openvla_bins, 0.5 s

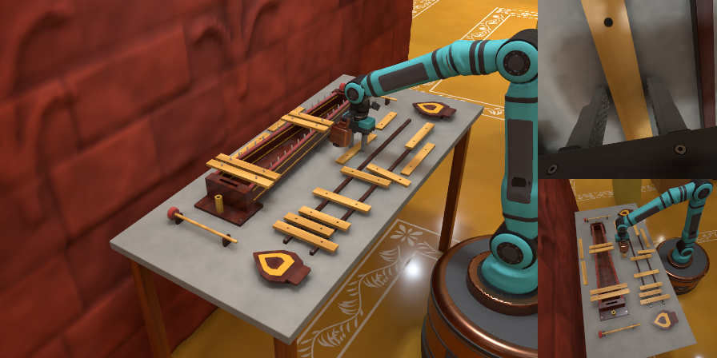R 318 -118 1970, 5 83 56, 77 32 -54, 40. Base. Camera 1800, -5 -83 -56

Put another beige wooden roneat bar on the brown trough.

127 123 124 128 128 128 0 128 128 128
